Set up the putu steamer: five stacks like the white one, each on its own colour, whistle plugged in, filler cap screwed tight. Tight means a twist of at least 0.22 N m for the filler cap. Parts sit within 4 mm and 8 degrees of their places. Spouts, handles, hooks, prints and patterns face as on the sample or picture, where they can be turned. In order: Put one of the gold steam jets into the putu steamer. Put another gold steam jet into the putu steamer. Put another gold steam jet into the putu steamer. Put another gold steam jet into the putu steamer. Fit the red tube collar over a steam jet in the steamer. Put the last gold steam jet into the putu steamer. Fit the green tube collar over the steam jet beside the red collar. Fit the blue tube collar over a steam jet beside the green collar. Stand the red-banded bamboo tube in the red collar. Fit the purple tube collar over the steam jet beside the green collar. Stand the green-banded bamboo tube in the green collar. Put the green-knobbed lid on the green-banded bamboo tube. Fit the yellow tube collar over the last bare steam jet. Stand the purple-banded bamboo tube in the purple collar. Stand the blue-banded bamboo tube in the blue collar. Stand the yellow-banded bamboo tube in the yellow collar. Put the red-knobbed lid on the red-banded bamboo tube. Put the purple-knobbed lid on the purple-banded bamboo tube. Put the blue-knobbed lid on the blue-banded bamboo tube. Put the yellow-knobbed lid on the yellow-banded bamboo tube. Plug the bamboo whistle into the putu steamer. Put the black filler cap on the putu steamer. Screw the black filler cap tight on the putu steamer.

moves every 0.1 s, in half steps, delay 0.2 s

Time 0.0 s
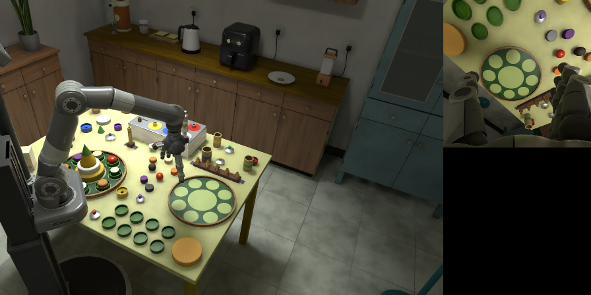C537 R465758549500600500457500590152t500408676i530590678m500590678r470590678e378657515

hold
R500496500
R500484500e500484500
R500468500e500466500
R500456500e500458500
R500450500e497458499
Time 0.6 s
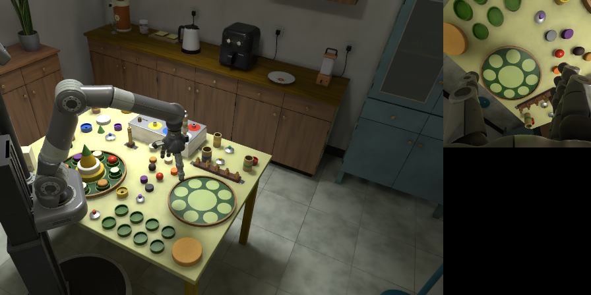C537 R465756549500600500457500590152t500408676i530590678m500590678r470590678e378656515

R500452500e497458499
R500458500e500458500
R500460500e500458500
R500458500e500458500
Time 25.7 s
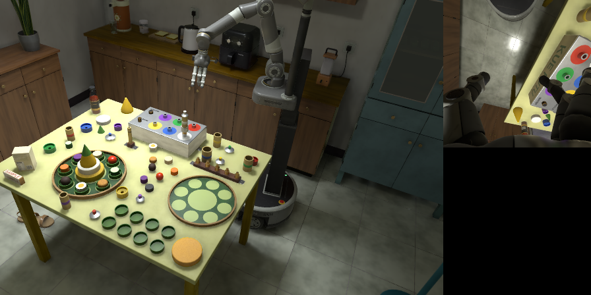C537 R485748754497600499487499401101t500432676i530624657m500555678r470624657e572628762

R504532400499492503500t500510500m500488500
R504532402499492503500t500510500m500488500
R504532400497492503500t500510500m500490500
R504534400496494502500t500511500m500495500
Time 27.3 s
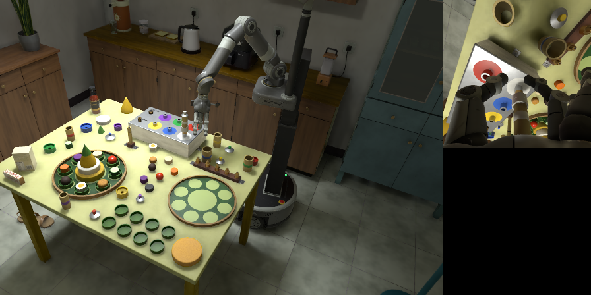C537 R488778664493600495509495401035t500469675i530624657m500527677r470624657e545649728

R505538404497492503500
R503540409497494503500
R503542422496494502500i500501499r500501499
R501544438
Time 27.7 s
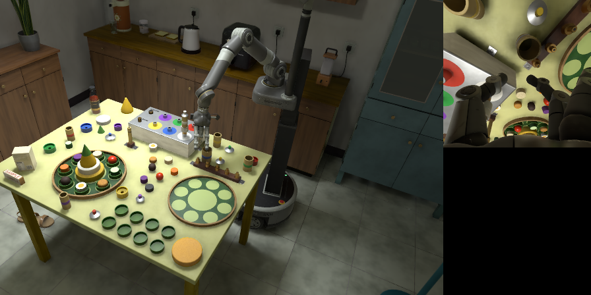C537 R489786642492599494515495401039t500468675i530624658m500530678r470624658e541661714

R499538463
R500528485498498501500i500502498r500502498
R501514497
hold
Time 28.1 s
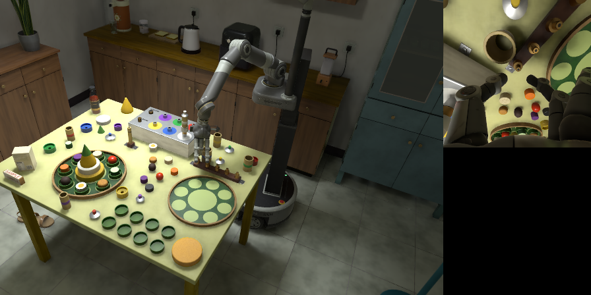C537 R490796628492599493518495402039t500468675i530623658m500530678r470623658e539673704

hold
hold
R500510500
R500520500
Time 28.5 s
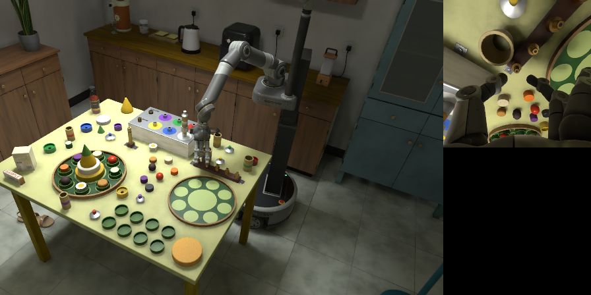C537 R490797628491599492519494402039t500468675i530623659m500530678r470623659e539674703

R502532499499500503500
R504540498i500502498m500499500r500502498
R504542498t500503500i500501499m500494499r500501499
R500538500i500502498m500497500r500502498
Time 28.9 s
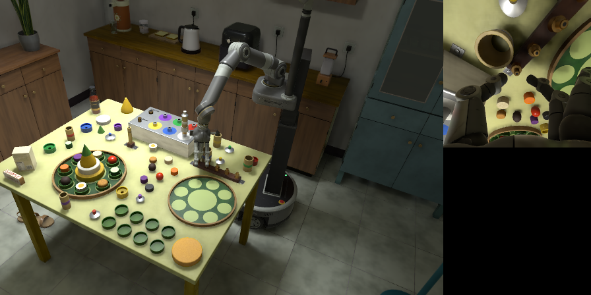C537 R490802627491599492519494402039t500468675i530623659m500530678r470623659e538676702

R498530501t500504500m500495500
R500520500t500504500m500496500
Rt500504500m500495500
Rt500504500m500496500
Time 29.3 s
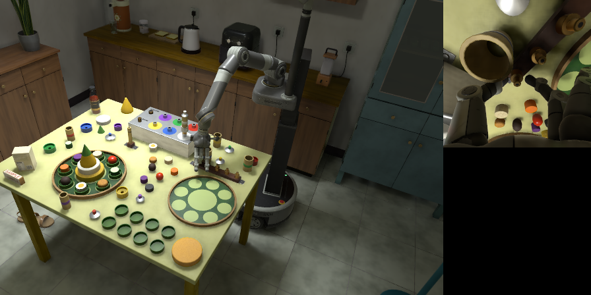C537 R490810627490599492519494402033t500470675i530622660m500526678r470622660e537681700

Rt500504500m500496500
Rt500499500m500499500
Rt500502499i500502498m500495498r500502498
Rt500505498i500498501m500490496r500498501
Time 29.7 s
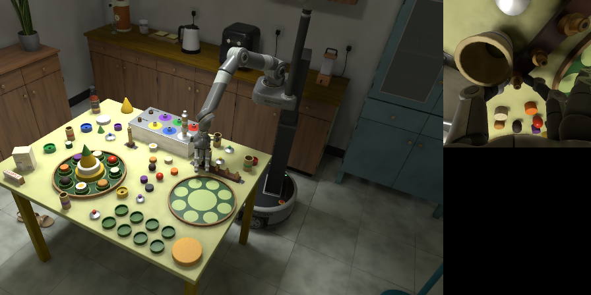C537 R490811627490599492519494402025t500474676i530622660m500522678r470622660e537682700

Rt500508497i500494505m500487495r500494505
R501486502i500493506m500489496r500493506
R499468503t500508498i500494504r500494504
R498448510i500495503r500495503
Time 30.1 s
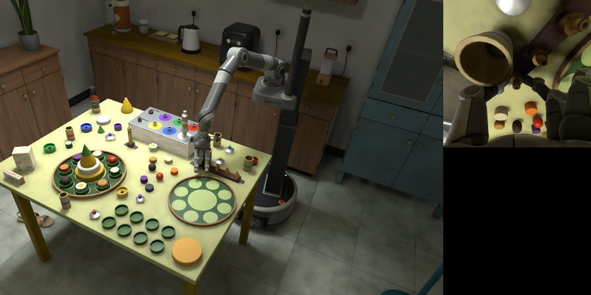C537 R490811627490599492519494402023t500474675i530617664m500520677r470617664e537682700

R498434521502498499500i500495503r500495503
R494422540500496500500i500493505r500493505
R490418557500496500500i500492505r500492505
R488420571501496497500i500495503r500495503
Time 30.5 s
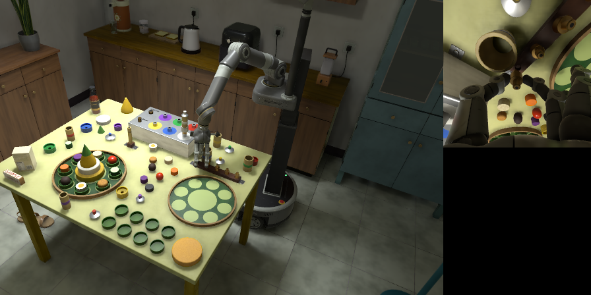C537 R490801629490599492519494402022t500475675i530609669m500520677r470609669e538674704

R487426578501494497500i500501499r500501499
R485434585500494500500i500499500r500499500
R483442591500494500500e519444564
R484452597502492499500
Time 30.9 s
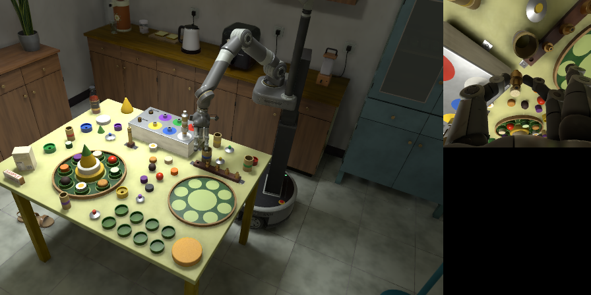C537 R487784644491599491523493403022t500475675i530603673m500520677r470603673e540659718

R481462600502492499500i500496502r500496502
R480478603502492499500
R482492602502494499500
R484506588501494497500i500497501r500497501
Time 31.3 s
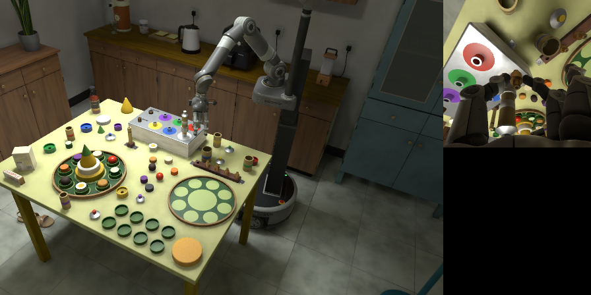C537 R484773665490599490529493404022t500475675i530601674m500520677r470601674e544648732

R487518569
R492526545500498500500
R496526521i500498501r500498501
R499514507
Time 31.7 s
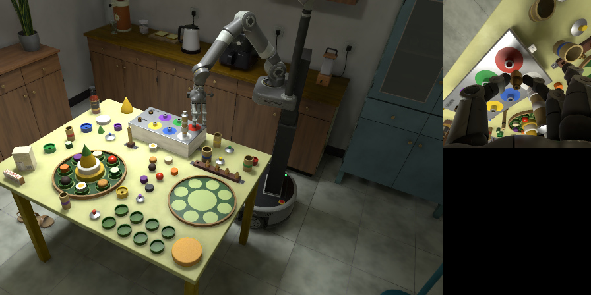C537 R480773684492599490533493406022t500475675i530597676m500520677r470597676e544645743

hold
hold
hold
hold
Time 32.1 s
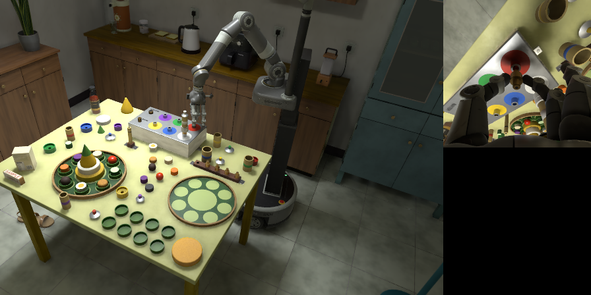C537 R480777687491599490534493406022t500475675i530595676m500520677r470595676e543646744

R502510499503500503500
R502520499504500505500
R502520499
R500514500
R501512502
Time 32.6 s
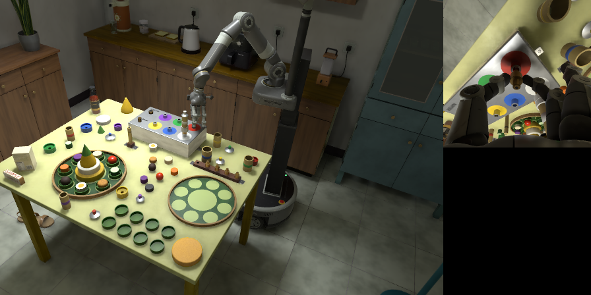C537 R480779687490599492534496406022t500475675i530595676m500520677r470595676e543646742

R500512500
R500512500
R500512500
R501512502
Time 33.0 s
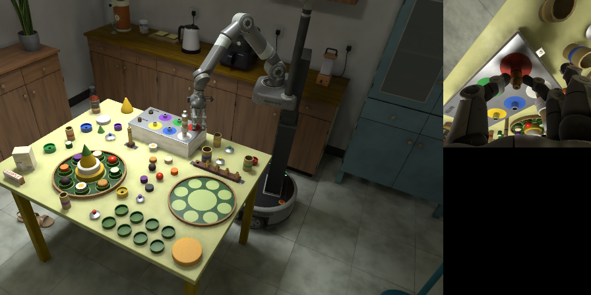C537 R480783687490599492534496406022t500475675i530595676m500520677r470595676e542647741

R501510502
R500506500
hold
hold
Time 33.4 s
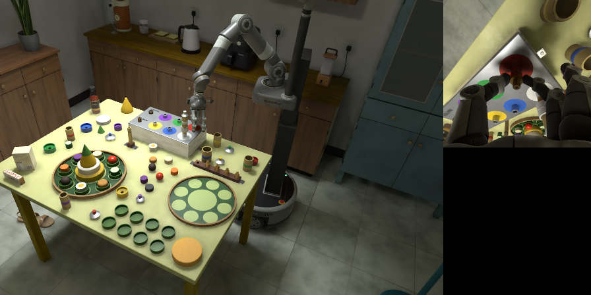C537 R480785687489599492534496406022t500475675i530595676m500520677r470595676e540649741

Rt500506498m500492498
Rt500502499m500497499
Rt500499500m500501500
R500500500t500498500m500502500
Rt500497500m500503500
Rt500495500m500504500
Rt500494500i500515492m500507500r500515492
Rt500496500i500519489r500519489
Ri500519489r500519489
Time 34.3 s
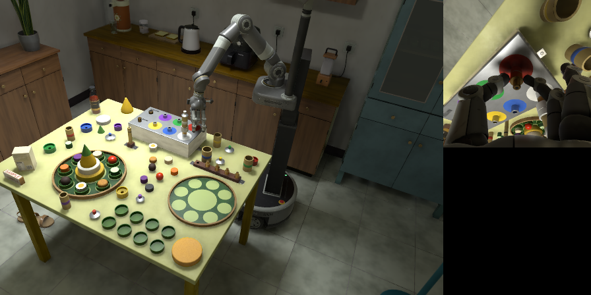C537 R480785687489599492534496406029t500471675i530595676m500524677r470595676e540649741

Ri500516489r500516489
Ri500511491m500501500r500511491
Ri500507494r500507494
R502496499i500504496r500504496
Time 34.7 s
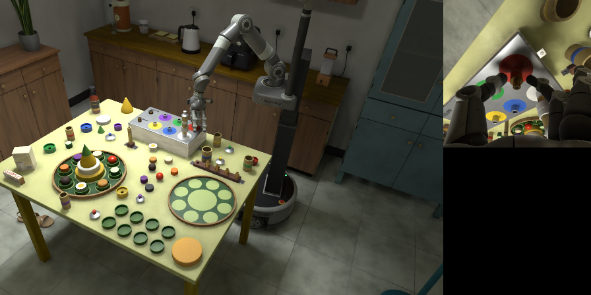C537 R480785687489599492534496406039t500468675i530617664m500529677r470617664e540649741

R502484499
R503468497500502500500
R506454489500506500500i500501499r500501499
R509446476500512500500
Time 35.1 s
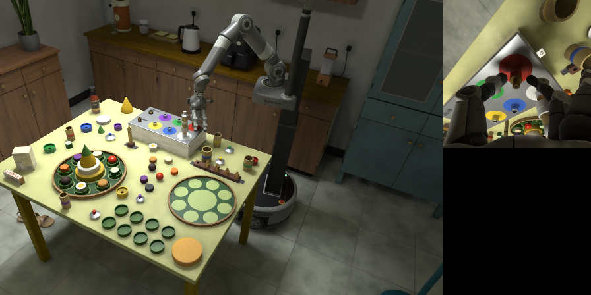C537 R480784687489599492534496406039t500468675i530623658m500530677r470623658e541648741

R515452460501518497500
R518466446500524496500
R522484436500532496500
R525496428500536496500
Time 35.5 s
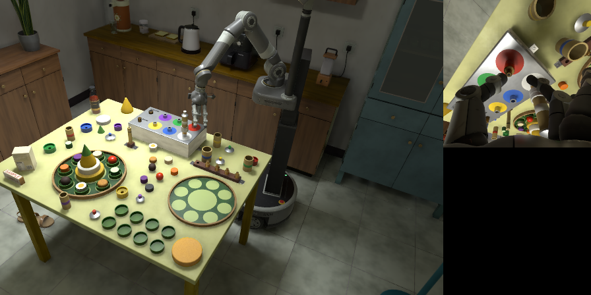C537 R482773682489599493525496403039t500468675i530624657m500530677r470624657e547644740

R528508424500536496500
R529516423498536496500
R528524424498536496500
R528528424498534496500
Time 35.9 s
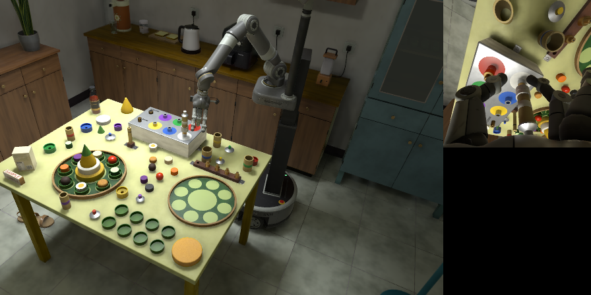C537 R487772666491600496499495400039t500468675i530624657m500530677r470624657e548646729

R527532422498534496500
R528534424497536497500
R528538426497536497500
R528538424497536497500
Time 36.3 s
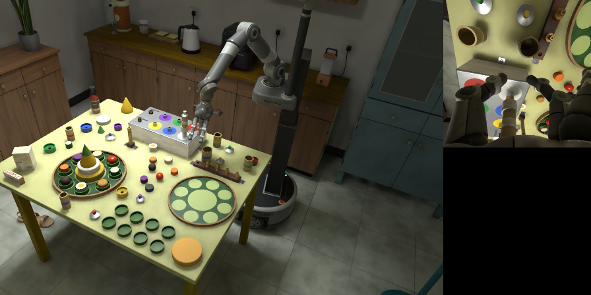C537 R494778649494600497471495404039t500468675i530624657m500530677r470624657e548653716

R526542425497536497500
R527544427497534497500
R523544437496530500500
R519542450496524500500
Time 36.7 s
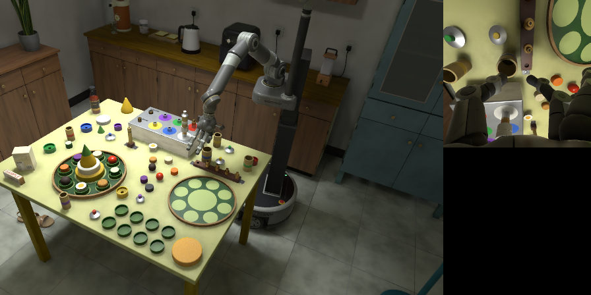C537 R500787632496600497445495417039t500468675i530624657m500530677r470624657e549663703

R511536471497514499500
R504530489
R501516497498500501500
R502504499498500501500
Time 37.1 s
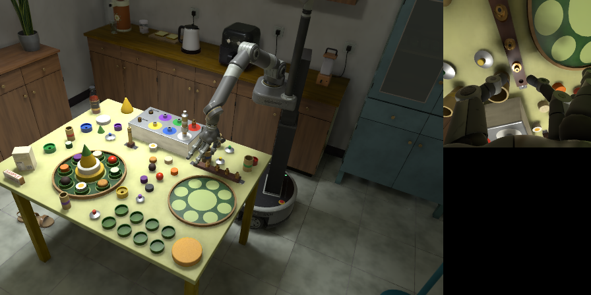C537 R504796621496600497430495428039t500468675i530624657m500530677r470624657e550673694

hold
hold
R500508500
R500518500
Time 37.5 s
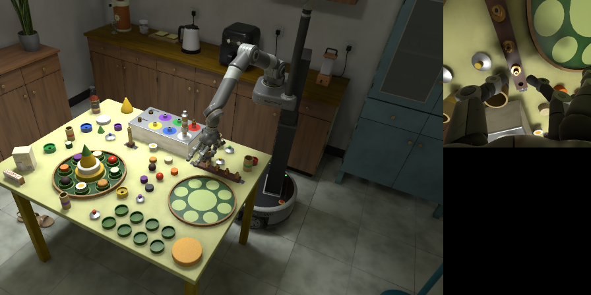C537 R504799620496600496430494429039t500468675i530624657m500530677r470624657e550674693

R500530500
R501538502m500501500
R501540502t500502500i500499501m500496500r500499501
R500536500i500501500m500498500r500501500
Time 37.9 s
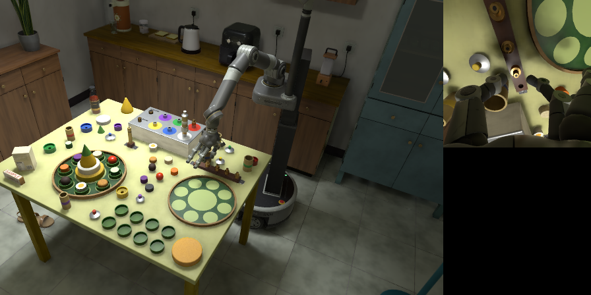C537 R504802620496600496430494429039t500468675i530624657m500530677r470624657e549676692

R500528500t500504500m500496500
R500518500t500504501m500496501
Rt500504501
R501502502t500504500m500496500
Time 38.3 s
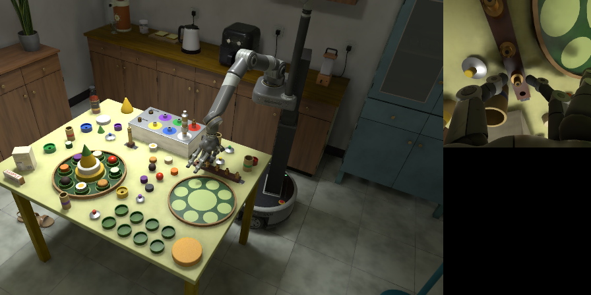C537 R504810620496600496430494429035t500470675i530625657m500528677r470625657e548681690

Rt500505500m500495500
Rt500506500m500495500
Rt500501500m500499500
Rt500503499i500498502m500495498r500498502
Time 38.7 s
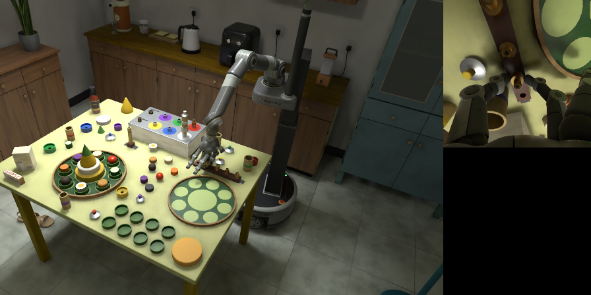C537 R504812620496600496430494429026t500474676i530625657m500523678r470625657e547682690

R500498500t500506498i500494505m500489496r500495505
R500486500t500509497i500493506m500486495r500493506
R500470500i500493506r500492507
R498448505t500510496i500492506m500486495r500492506
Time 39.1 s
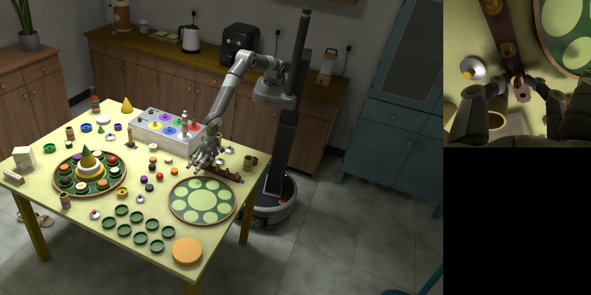C537 R504811620496600496430494429023t500475676i530623659m500522678r470623658e547681690

R494430511500502500500i500492506r500492506
R488414523500504500500t500509497i500492506r500492506
R482408532500504500500i500492505r500492505
R478406538502504499500
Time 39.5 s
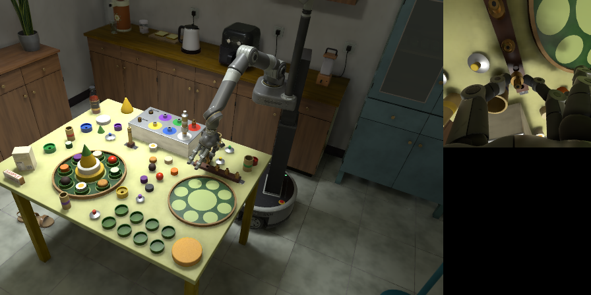C537 R503801621495600495430494429022t500476676i530613666m500521678r470613666e549674693

R475406542502506499500
R473408543500506500500i500496502r500496502
R471412548500506500500i500495503r500495503
R468416551502506499500
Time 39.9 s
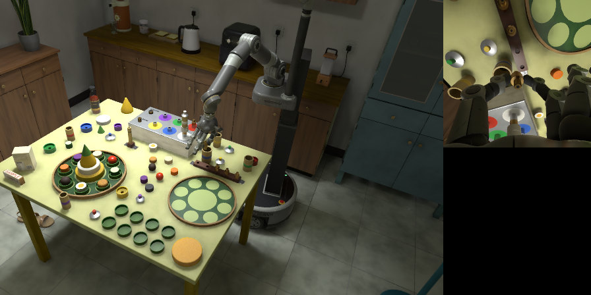C537 R499780629495600496427493432022t500476676i530605672m500521678r470605672e551661702

R466418552502506499500i500496502r500496502
R464420557502508499500
R462424563502508499500
R458432569502508499500i500498500r500498501
